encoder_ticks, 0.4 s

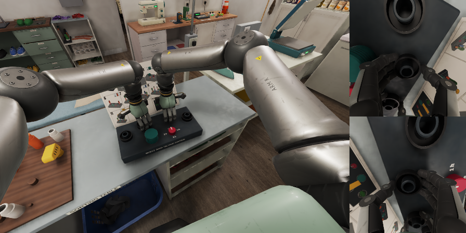R joints 104 17 -123 72 -67 22 -33, 634 -165 931, -1 -1 -100, -100 3 1, 54, tips 0 -35 145, 23 30 147, 0 37 146, -23 29 146. L joints 102 -6 -122 57 -67 28 -2, 623 -20 931, -1 0 -100, 93 38 -1, 54, tips 0 35 144, 23 -29 146, 0 -37 147, -23 -30 146. Torso joints 750. Base. Camera 132 -28 1477, 64 -23 -73, -33 -94 0
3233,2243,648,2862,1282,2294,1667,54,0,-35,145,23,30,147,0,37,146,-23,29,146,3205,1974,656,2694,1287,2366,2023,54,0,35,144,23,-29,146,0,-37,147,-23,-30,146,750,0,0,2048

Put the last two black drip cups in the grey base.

3233,2237,646,2856,1278,2297,1667,56,0,-36,145,23,31,147,0,38,147,-23,30,146,3204,1974,655,2693,1288,2366,2022,56,0,36,144,23,-30,146,0,-38,147,-23,-31,146,750,0,0,2048
